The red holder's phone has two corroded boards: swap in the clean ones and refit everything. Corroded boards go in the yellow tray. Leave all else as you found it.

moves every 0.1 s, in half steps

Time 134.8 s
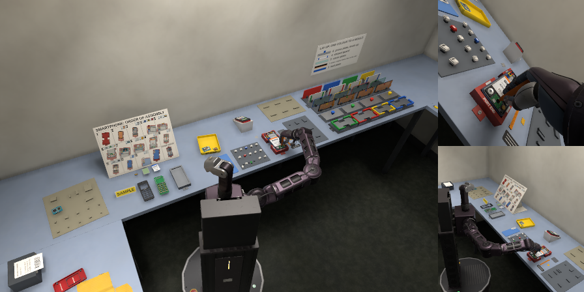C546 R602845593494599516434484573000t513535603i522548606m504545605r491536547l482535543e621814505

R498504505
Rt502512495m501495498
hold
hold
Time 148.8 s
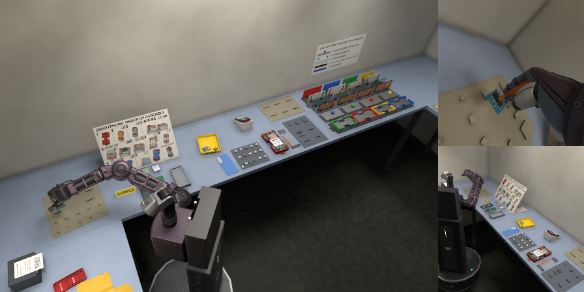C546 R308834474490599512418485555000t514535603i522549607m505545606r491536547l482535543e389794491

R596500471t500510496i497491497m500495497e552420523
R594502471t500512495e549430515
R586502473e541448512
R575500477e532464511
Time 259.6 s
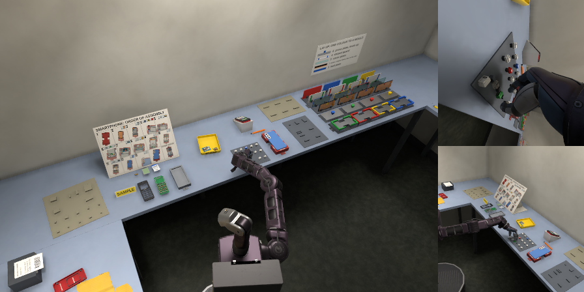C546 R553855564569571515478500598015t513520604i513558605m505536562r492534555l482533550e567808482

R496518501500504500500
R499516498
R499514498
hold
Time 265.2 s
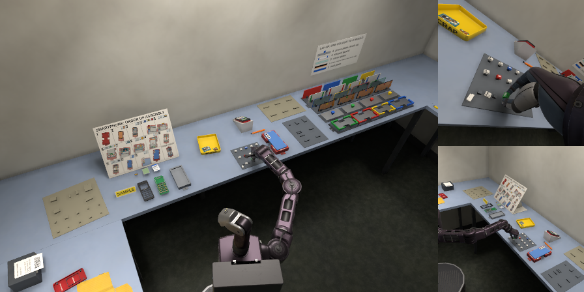C546 R554850563489599505495494600003t514528604i513551606m506537556r492535550l482535545e592810478

R507508495498506539500
R505506496499504541500
R505506496499504541500
R505506496498506539500
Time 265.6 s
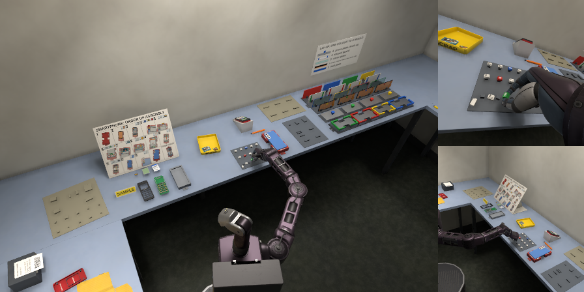C546 R554851562463593505500495600003t514528604i513551606m506537556r492535550l482535545e599816475

R505506496496506540500
R502506495496506540500t499506499
R503508497498504539500
R503508497499504535500
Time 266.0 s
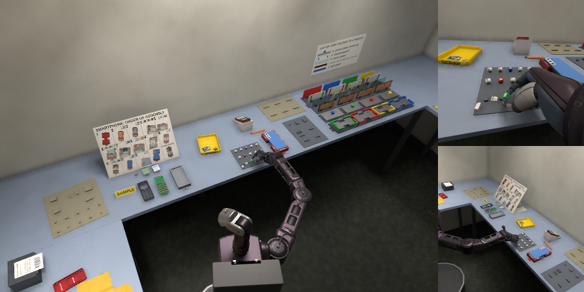C546 R555852562439579505505498600003t513528605i513551606m506537556r492535550l482535545e604823473

R503510497498504529500
R502510495499504520500
R500516496
R499522496
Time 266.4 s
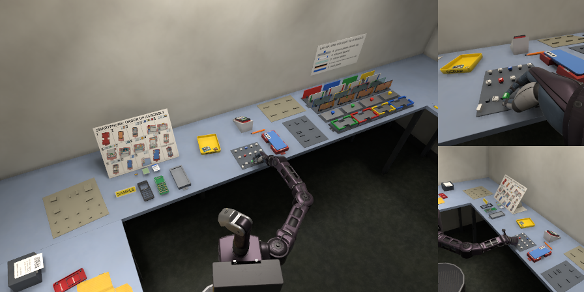C546 R555854561428569506508500600003t513528605i513551606m506537556r492535550l482535545e607828472

R497522497
R497516497
R497508499
R499506498e499498503
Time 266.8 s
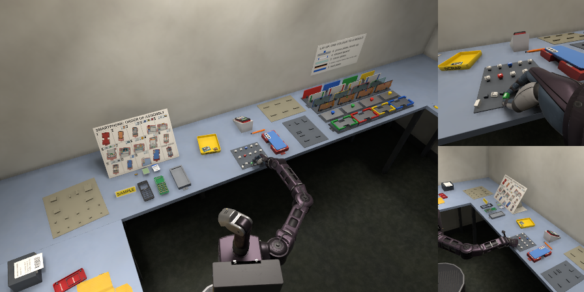C546 R555858561428569506508500600003t513528605i513551606m506537556r492535550l482535545e607830472

hold
hold
Rt500504499i500495499
Ri500494498m500500501l500499501
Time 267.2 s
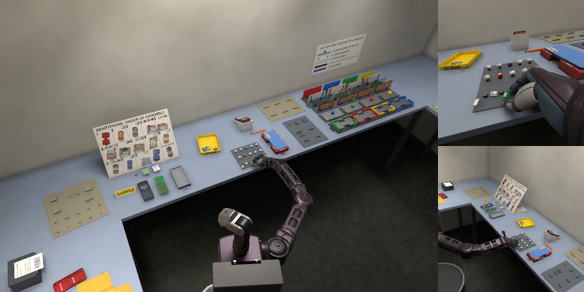C546 R555858561428570506508500600003t514528605i513552606m506537556r492535550l482535545e607829472

Rt500505498
Ri501493498
Rt500506498m500500499
Rt500503499i500497499m500500499
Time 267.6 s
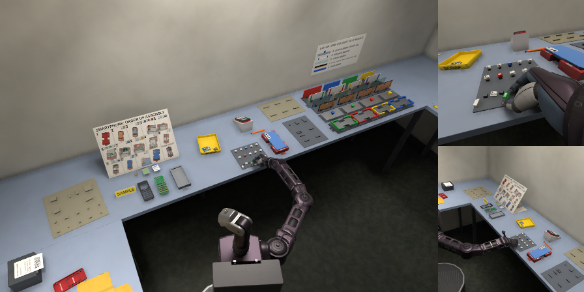C546 R555858561428570506508500600003t514528604i513551605m506537557r492535550l482534546e607829472

Rt500500501i499500500m500500499
Rt500498500i500502500m500500501
Rt500496500i500505500
Rt500494500i500506500m500500502r500500501l500500501
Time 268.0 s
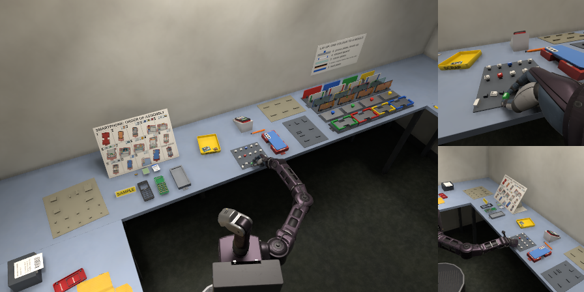C546 R555858561428570506508500600006t514526605i513552605m506537557r492535550l482534546e607829472

R497498499t499494500i499506500m500499503r500499502l500499502
Rt499497500i499506500r500498503l500499503
Ri499505500m500499503l500499503
Rr500500502
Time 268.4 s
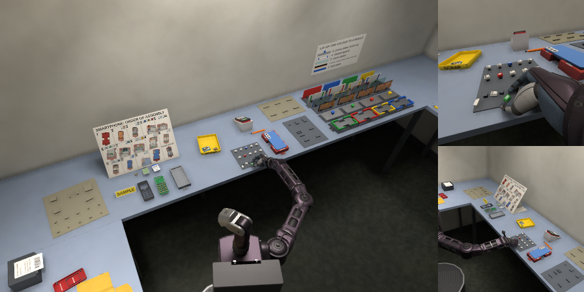C546 R555858561428570506508500600013t513521605i513558605m506535560r492533553l482532549e607829472

Rt500501500i500503501
Rm499501501r500500501
Rr500500501
R499494498i499501500m500501501r500500501
R497490499i499500500m500501501r500501502
R497488497500500494500i500498500
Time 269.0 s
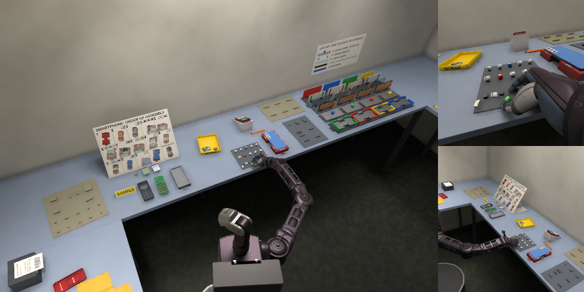C546 R555857561429570506508500600014t513522605i512560606m505537562r492534555l482532549e607829472

R497492497500500485500i500497500m500500501
R495494498500500478500i500497500
R495494498500500474500
R493494498500502474500
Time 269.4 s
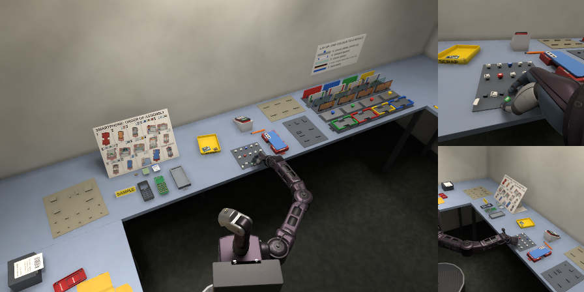C546 R555857561440580506508499600012t513522605i512557606m505536562r492534556l482532549e606825473

R495494498500502472500
R493494498499500470500
R493492498499500466500
R491492499501502463500e472462511
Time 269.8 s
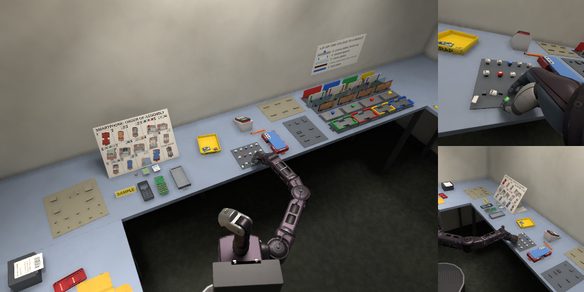C546 R555856561458590506508497600012t513522605i512557606m505536562r492534556l482532549e602819474

R493492498501502463500e470464512
R493494498500502461500e466466511
R493494498500500461500
R491494499501500463500
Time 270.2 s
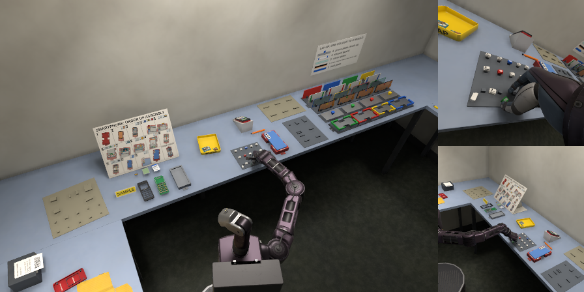C546 R554855561482598507508495600012t513522605i512557606m505536562r492534556l482532549e596812476

R493494498501502465500
R495496498500502472500
R495496498501500480500
R497498499500500489500
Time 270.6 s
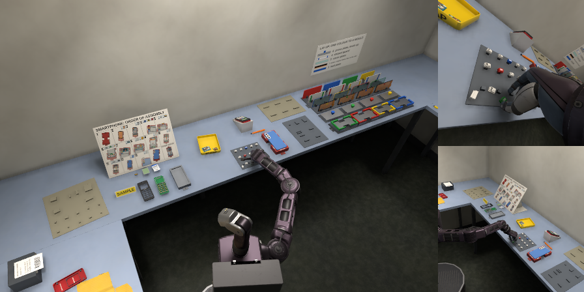C546 R554855561499600507507493599012t513522605i512557606m505536562r492534556l482532549e590809478

R497498499
hold
hold
R497500497500504500500t500503499i501495499r500500499
R499500496500510500500t500506498i501492498m500500498r500500497l501501499
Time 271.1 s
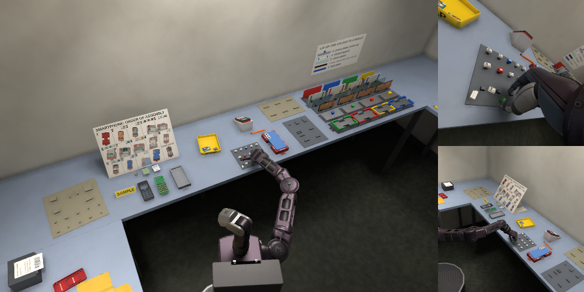C546 R554855561500600507508493599011t513523605i513557606m505536562r492534556l482532549e589809478

R499502496500520500500t500503499i501496499m500501500r500500499l501500500
R499502498500526500500t500504499i500496499m500500498r500500499l500501499
R497502499498528501500m500500497r499500498l500500498
R499502498498528501500m500500497
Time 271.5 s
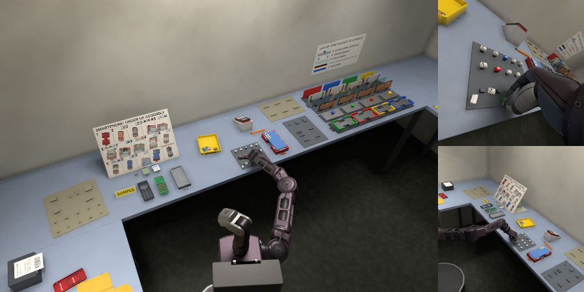C546 R554856561501600506524494597003t513527603i513550604m505537560r492534554l482533548e586809479

R499502496500524500500t499497501i499504501m500500502r500500502l500500501
R499502496499522498500r500500502
R499500498499520498500
R497500499500518500500t500498501r500500501l500500501
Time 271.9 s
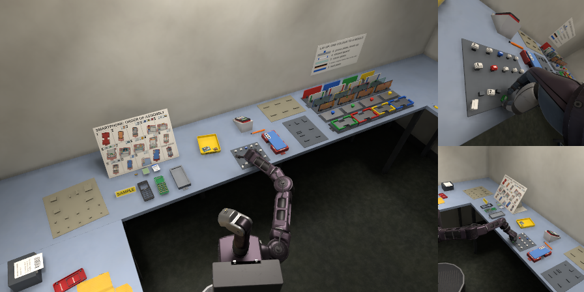C546 R554856561502600505539494592007t512525604i513554605m505537562r492534555l482533549e582809480

R497502499500512500500
R499506498
R499508498e496500501
R499506498e498498501
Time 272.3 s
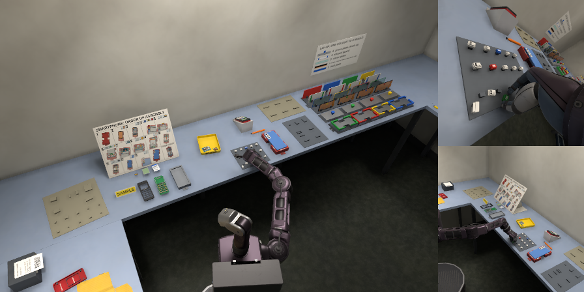C546 R554858561502600505544495590009t512524605i513554605m505537562r492534555l482533550e581809480

R497502497e498498501
hold
hold
Rt500505500i500496500
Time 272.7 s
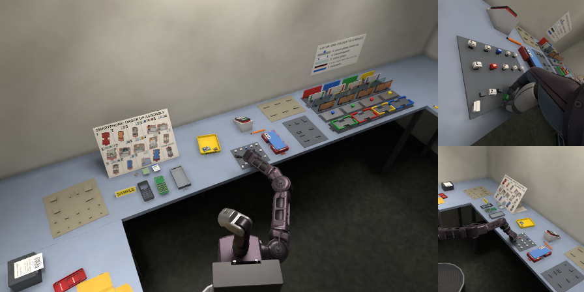C546 R554858561502600505543495590008t512525605i513554605m505537562r492534555l482533550e580809480

hold
Rt500506500
Rt500507499i500496500
Rt500503499i500499500
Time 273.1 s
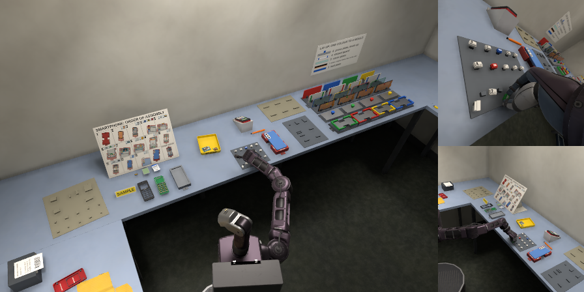C546 R554858561502600505543495590003t512528605i513551606m505537562r492534555l482533550e580809480

R500502500t501507498i501495498m500500499r500500499
Ri501494498m500500497r500500497l501500498
Rt501508498i501493498
Rm500500497
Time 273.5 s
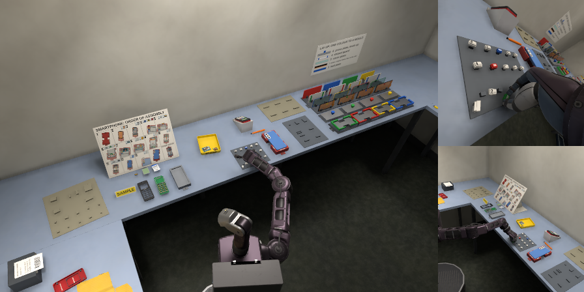C546 R554858561502600505543495590003t512528605i513550605m506537560r492534553l482533548e580809480

Rm500500497r500500498l500500498
Ri501495498r500500498
hold
hold
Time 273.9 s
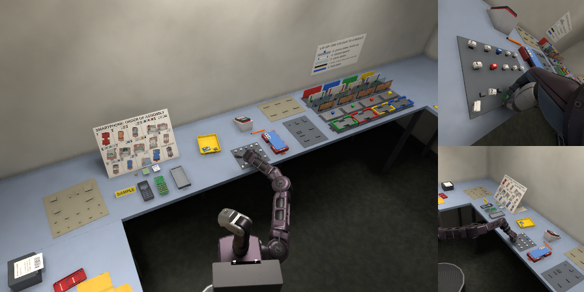C546 R554858561502600505543495590002t512528605i513550605m506537557r492534551l482533546e580809480

R499494498m500500498r500501499l500501499
R499484498
R499470498
R497464499r500501499
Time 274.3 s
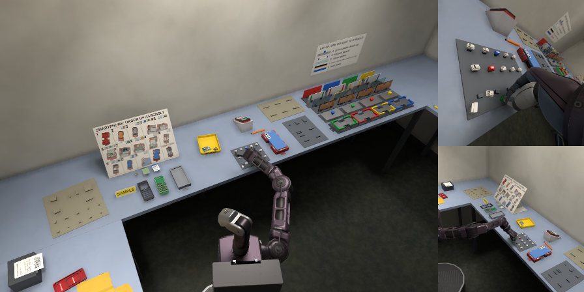C546 R554854561502600505543495590000t513534603i514546603m506537555r492535550l482534545e580808480

R497460499i500499500
R497466499t500500501i500501502m500500507r500499506l500499505
R499478498t500501501
Ri500499501
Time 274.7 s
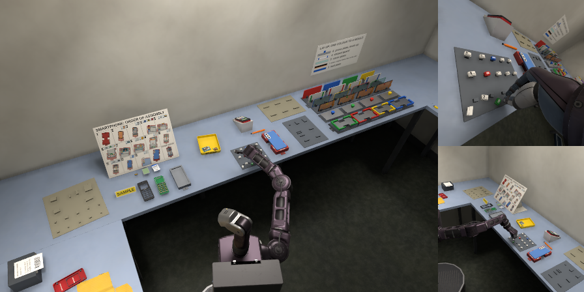C546 R554849561502600505543495590000t513535604i514547605m506537561r492534555l482533550e580806480

Rt500503500i500496500
Rt500502500i500495500
Rt500504499i500496499r500500499l501500499
Rt500507498i501493497m500500497r500500497l501500498
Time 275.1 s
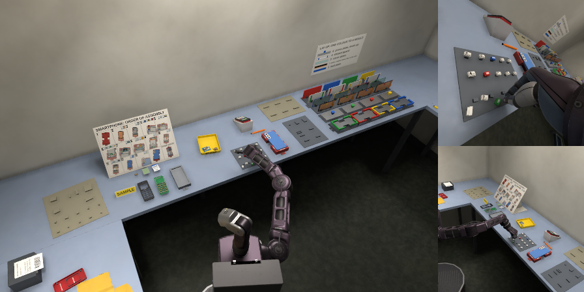C546 R554849561502600505543495590000t513535605i514544606m506537562r492534555l482533550e580805480

Rt500506498i501495498
Rl500500498
Rt500504499i500499500
Rt500503499m500500501r500500501l500500501
Rt501505498i501498499l500500501
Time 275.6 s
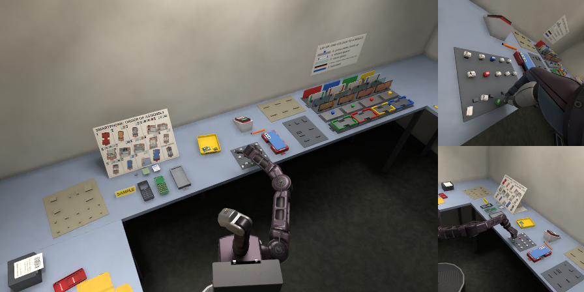C546 R554849561502600505543495590000t512534605i514543606m506537559r492534553l482533548e580805480

Rt501506498i501496498r500501500
Rt501506498i501494498m500500499l500500499
Rt500504499i500496499m500500499
Rt500496500i499503500m500500501r500500501l500500501
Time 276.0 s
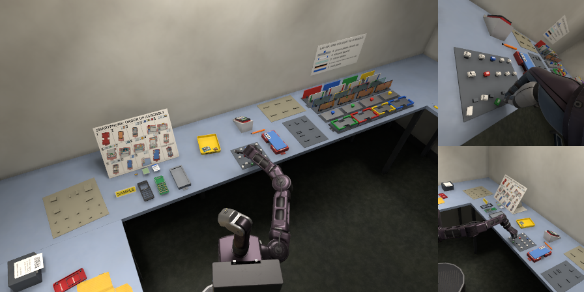C546 R554849561502600505543495590000t512535604i514544606m506537560r492534553l482533548e580805480

Rt500489500i499510500m500500503
Rt500488500i499512500
Rr500500501l500500501
hold
